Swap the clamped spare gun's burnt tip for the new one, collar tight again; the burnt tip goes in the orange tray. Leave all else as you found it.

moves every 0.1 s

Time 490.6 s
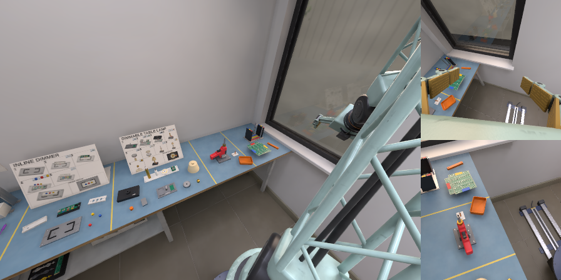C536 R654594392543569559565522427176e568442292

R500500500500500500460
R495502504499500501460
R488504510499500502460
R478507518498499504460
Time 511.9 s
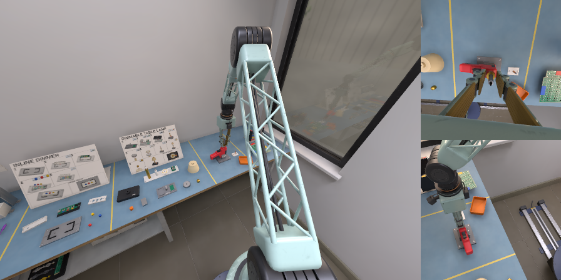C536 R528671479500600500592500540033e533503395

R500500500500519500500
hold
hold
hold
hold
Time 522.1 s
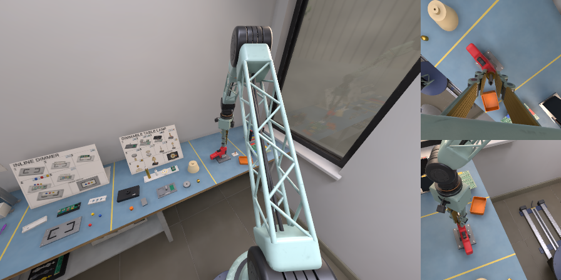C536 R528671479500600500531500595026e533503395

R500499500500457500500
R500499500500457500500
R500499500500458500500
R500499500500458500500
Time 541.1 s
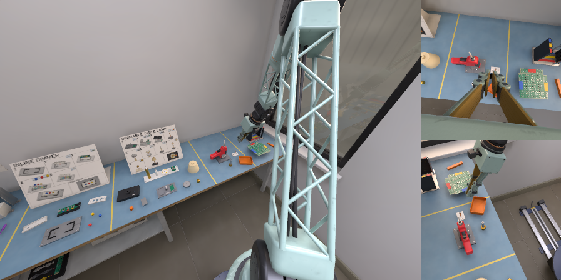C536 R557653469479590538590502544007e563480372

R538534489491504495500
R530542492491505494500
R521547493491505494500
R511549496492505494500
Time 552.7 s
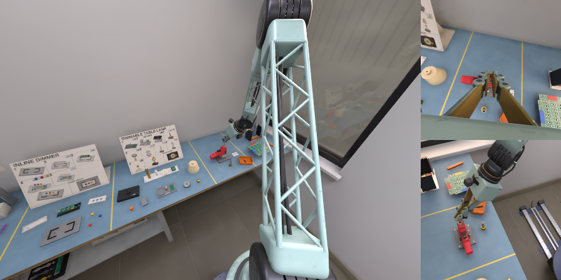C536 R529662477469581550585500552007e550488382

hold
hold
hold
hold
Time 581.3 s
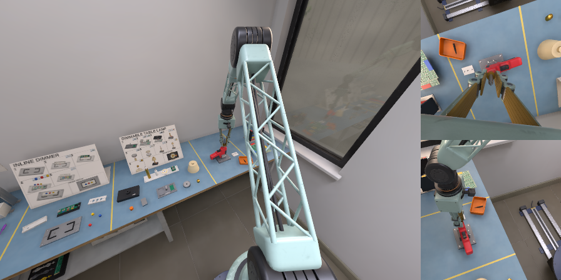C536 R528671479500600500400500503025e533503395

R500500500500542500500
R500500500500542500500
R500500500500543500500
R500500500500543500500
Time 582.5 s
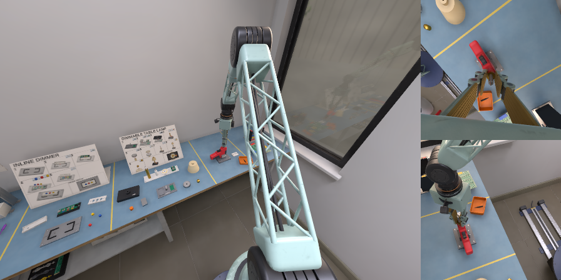C536 R528671479500600500532500595025e533503395

R500500500500543500500
R500500500500543500500
R500500500500542500500
R500500500500542500500
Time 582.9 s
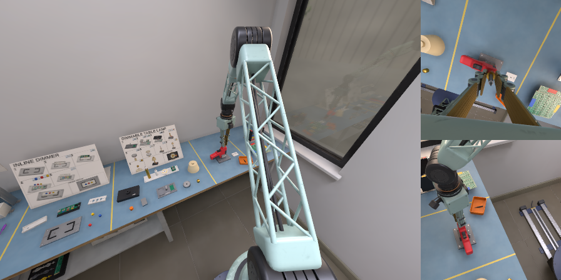C536 R528671478500600500581500559025e533503395

R500500500500538500500
R500500500500532500510
R500500500500519500508
R500500500500507500500
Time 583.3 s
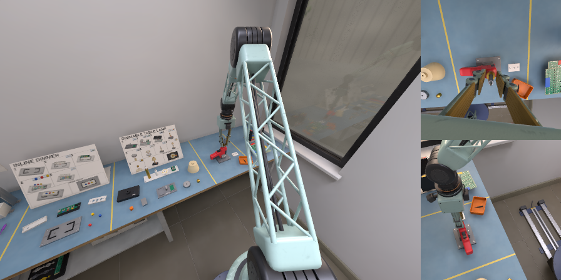C536 R528671479500600500597500524035e533503395

hold
R500500500500497500500
R500500500500487500500
R500500500500474500500
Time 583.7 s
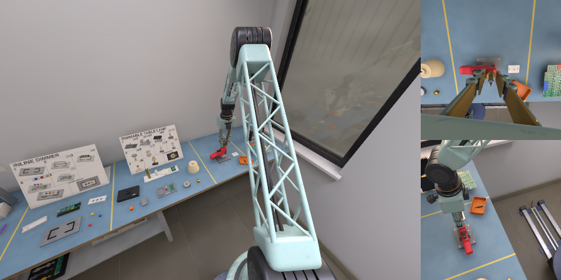C536 R528671478500600500594500535033e533503395

R500500500500464500500
R500500500500460500500
R500500500500458500500
R500500500500457500500
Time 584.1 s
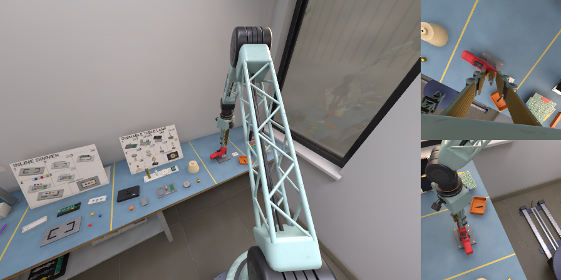C536 R528671479500600500558500581033e533503395

R500500500500457500500
R500500500500458500500
R500500500500458500500
R500500500500457500500
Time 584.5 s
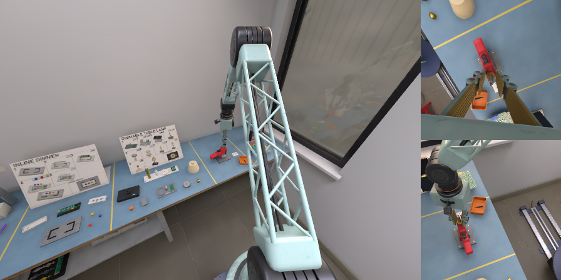C536 R528671479500600500500500600033e533503395

R500500500500457500500
R500500500500457500500
R500500500500458500500
R500500500500458500500
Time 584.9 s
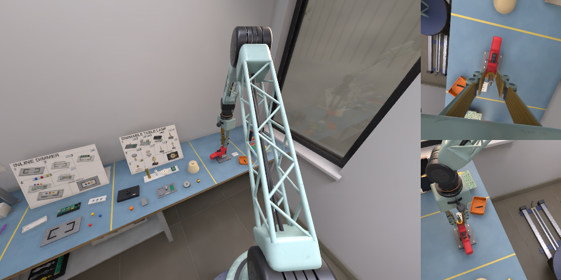C536 R528671479500600500442500581033e533503395

R500500500500457500500
R500500500500457500500
R500500500500458500500
R500500500500458500500
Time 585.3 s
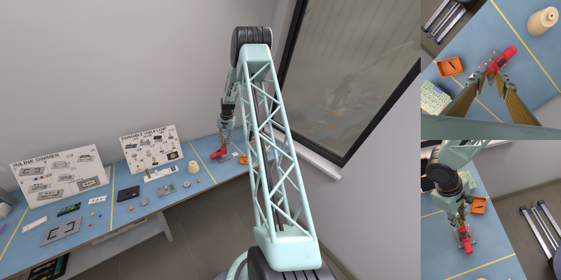C536 R528671479500600500405500531033e533503395

R500500500500457500500
R500500500500458499500
R500500500500458499500
R500500500500457500500
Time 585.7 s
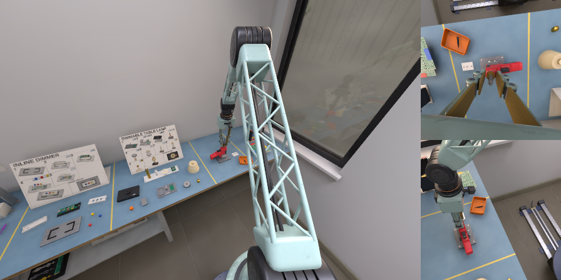C536 R528671479500600500402500478033e533503395

R500500500500457500500
R500500500500458500500
R500500500500458500500
R500500500500458500500
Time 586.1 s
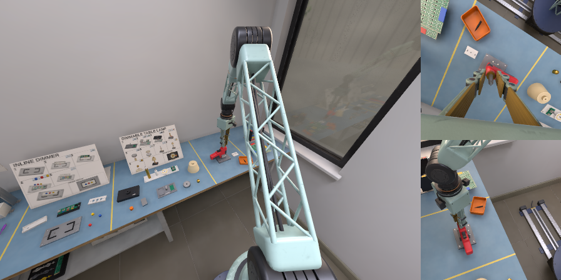C536 R528671479500600500440500420033e533503395

R500500500500457500500
R500500500500457500500
R500500500500458500500
R500500500500458500500
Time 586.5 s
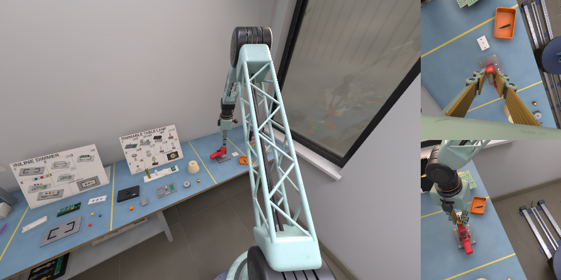C536 R528671479500600500498500400033e533503395

R500500500500458500500
R500500500500458500500
R500500500500458500500
R500500500500457500500
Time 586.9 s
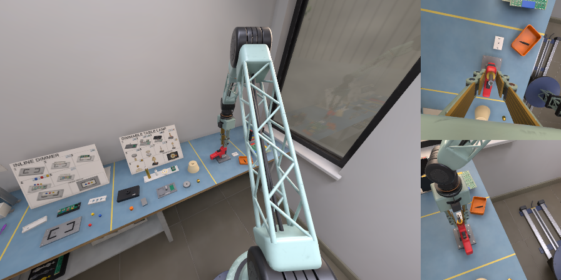C536 R528671479500600500556500417033e533503395

R500500500500457500500
R500500500500457500500
R500500500500459500500
R500500500500462500500
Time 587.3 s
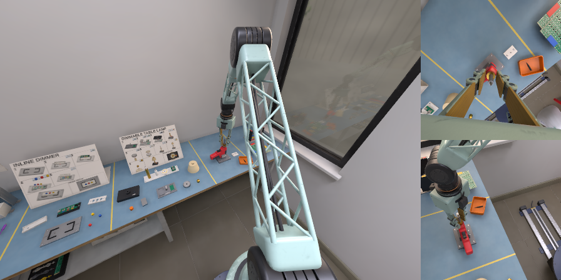C536 R528671479500600500594500465033e533503395

R500500500500468500467
R500500500500481500500
R500500500500493500500
hold
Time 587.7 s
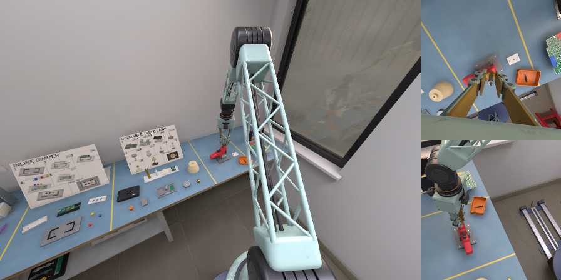C536 R528671479500600500599500488026e533503395

hold
hold
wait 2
R500500500500513500500
R500500500500527500500
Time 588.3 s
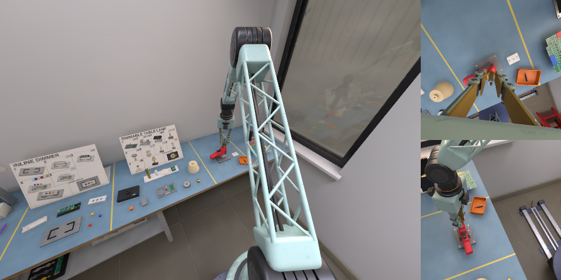C536 R528671479500600500599500487025e533503395

R500500500500537500500
R500500500500540500500
R500500500500542500500
R500500500500543500500
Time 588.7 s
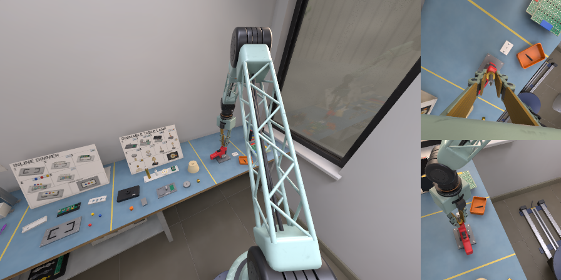C536 R528671479500600500573500432025e533503395

R500500500500543500500
R500500500500542500500
R500500500500542500500
R500500500500542500500
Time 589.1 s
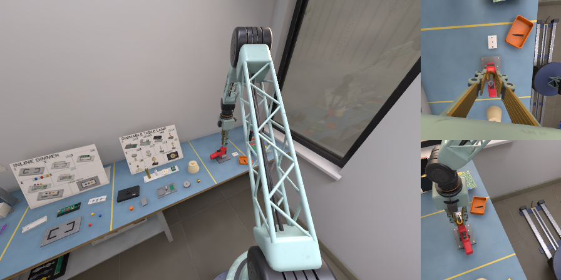C536 R528671479500600500519500402025e533503395

R500500500500543500500
R500500500500543500500
R500500500500542500500
R500500500500542500500
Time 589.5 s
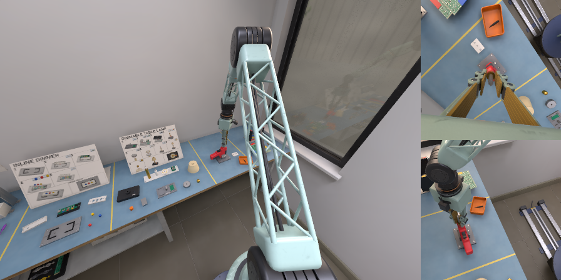C536 R528671479500600500458500409025e533503395

R500500500500543500500
R500500500500543500500
R500500500500542500500
R500500500500542500500
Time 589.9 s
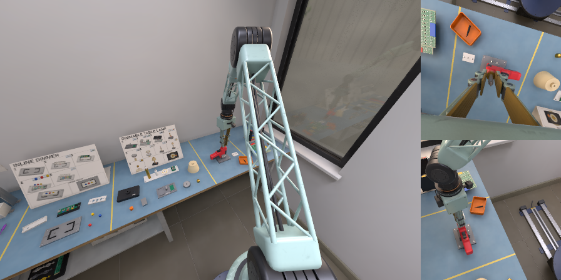C536 R528671479500600500413500450025e533503395

R500500500500543500500
R500500500500543500500
R500500500500542500500
R500500500500542500500
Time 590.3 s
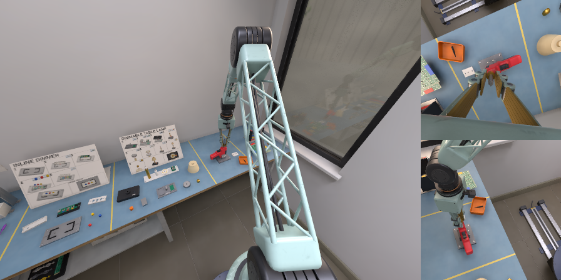C536 R528671479500600500401500510025e533503395

R500500500500543500500
R500500500500543500500
R500500500500543500500
R500500500500543500500
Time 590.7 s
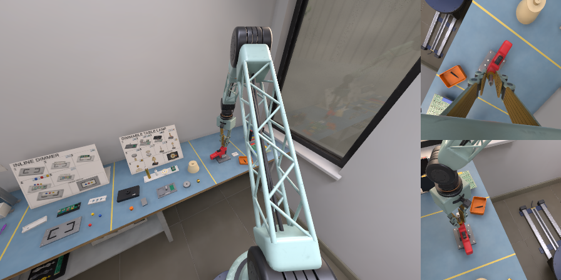C536 R528671479500600500421500561025e533503395

R500500500500542500500
R500500500500542500500
R500500500500542500500
R500500500500543500500
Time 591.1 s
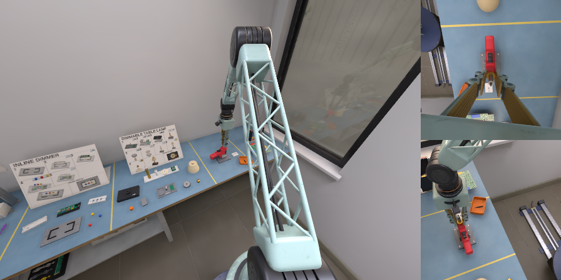C536 R528671479500600500478500597025e533503395

R500500500500543500500
R500500500500543500500
R500500500500543501500
R500500500500543501500
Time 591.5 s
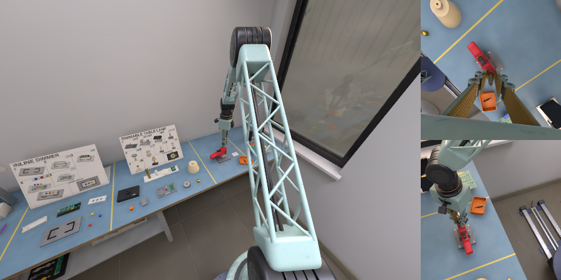C536 R528671478500600500539500592025e533503395

R500500500500543500500
R500500500499542500500
R500500500500541500500
R500500500500538501500
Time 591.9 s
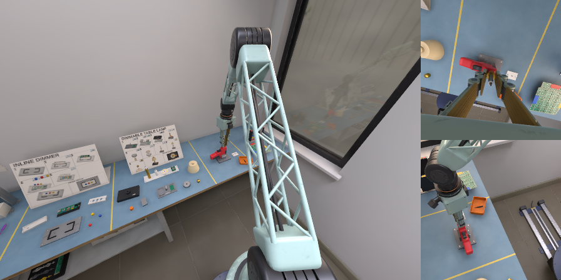C536 R528671478500600500585500552025e533504395

R500500500500532500510
R500500500500519500507
R500500500500507500500
R500500500
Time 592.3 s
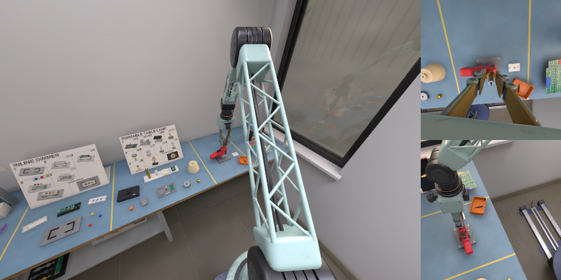C536 R528671479500600500597500523035e533503395

R500501500500498500500
R500500500500488500500
R500500500500476500500
R500500500500466500500
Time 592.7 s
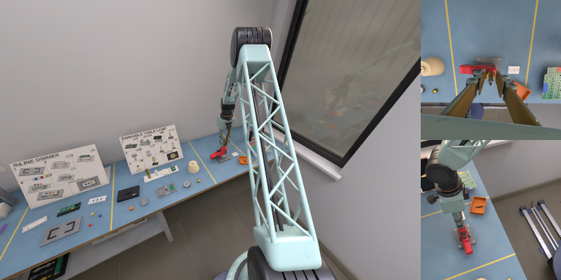C536 R528671479500600500592500539033e533504395

R500500500500461500500
R500500500500459500500
R500500500500459500500
R500500500500458500500
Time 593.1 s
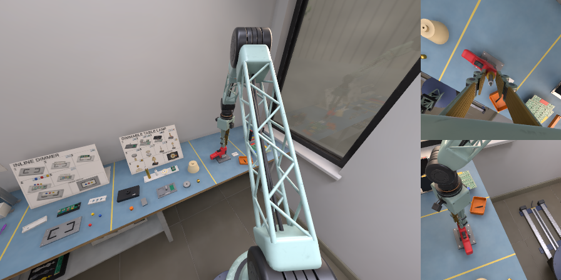C536 R528672479500600500555500584033e533504395

R500500500500458500500
R500500500500458500500
R500500500500459500500
R500500500500459500500
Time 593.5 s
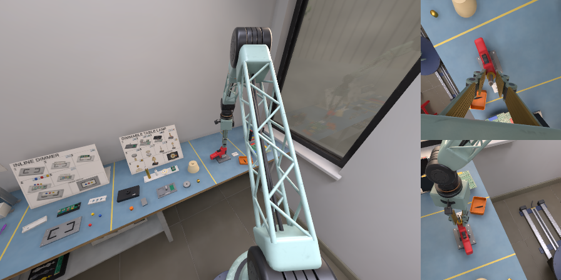C536 R528671479500600500497500600033e533504395

R500500500500463500500
R500500500500468500467
R500500500500480500500
hold
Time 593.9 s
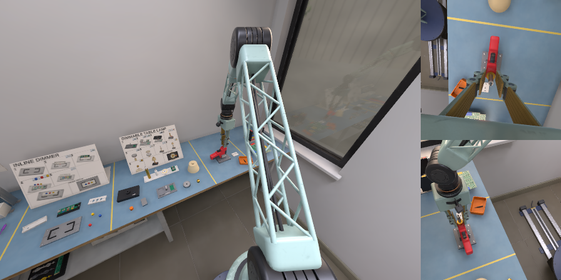C536 R528671479500600500453500588027e533504395

R500500500
hold
R500500500500500500500
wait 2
R500500500500512500500
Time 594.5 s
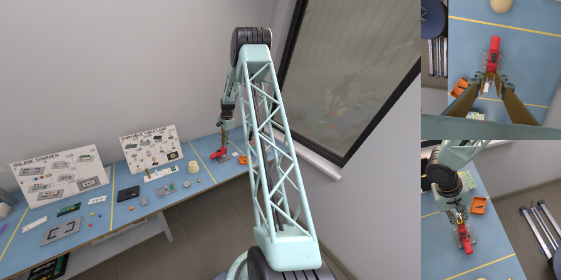C536 R528671479500600500453500588026e533503395

R500500500500524500500
R500500500500534500500
R500500500500539500500
R500500500500541500500
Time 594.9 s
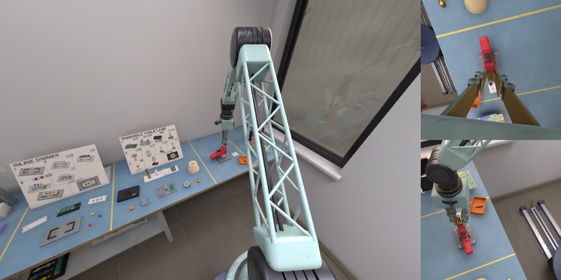C536 R528672479500600500496500600026e533504395

R500500500500541500500
R500500500500542500500
R500500500500542500500
R500500500500542500500
